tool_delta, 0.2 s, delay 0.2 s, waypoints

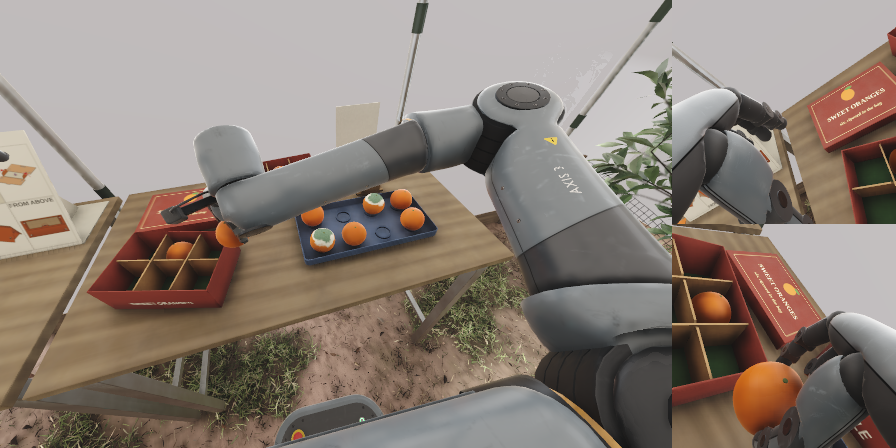R -216 349 320, 1 100 0, -68 1 74, 39, tips 17 9 124, 27 83 125, 6 45 63, -14 43 56. L -484 167 239, 0 100 1, 37 1 -93, 96, tips 17 13 122, 29 -106 123, 6 -107 125, -18 -107 121. Base. Head -12 47. Camera 506, 0 73 68, 100 0 0

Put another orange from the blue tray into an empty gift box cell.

R591539504499500502485t502512500i499489500m500500501r500500501 L500501500500500500500 B500500500
